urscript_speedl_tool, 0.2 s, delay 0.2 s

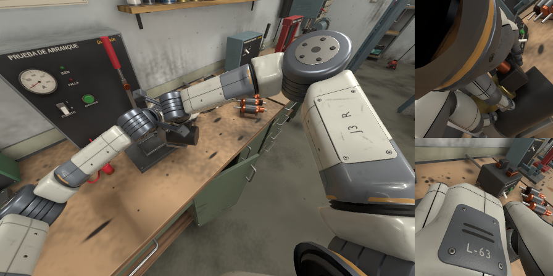R -104 367 400, -23 96 14, 29 -7 96, 34, tips 13 24 124, 20 73 125, 3 72 125, -12 73 121, -27 88 110. L -143 360 407, -8 92 39, -17 37 -91, 40, tips 16 -20 124, 22 -74 126, 5 -75 125, -12 -73 121, -27 -71 109. Camera 1371, 0 74 67, 100 0 0

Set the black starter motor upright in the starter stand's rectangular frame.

speedl(in_tool([0.068, 0.009, 0.023, 0.16, 0.01, -0.52]), a=5) # right
rq_move(206) # right
set_thumb([0.000, 0.000, 0.000]) # right
set_index([0.000, 0.000, 0.000]) # right
set_middle([0.000, 0.000, 0.000]) # right
set_ring([0.000, 0.000, 0.000]) # right
set_little([0.000, 0.000, 0.000]) # right
speedl(in_tool([-0.069, 0.007, 0.012, -0.09, -0.21, -0.53]), a=5) # left
rq_move(188) # left
set_thumb([0.000, 0.000, 0.000]) # left
set_index([0.000, 0.000, 0.000]) # left
set_middle([0.000, 0.000, 0.000]) # left
set_ring([0.000, 0.000, 0.000]) # left
set_little([0.000, 0.000, 0.000]) # left
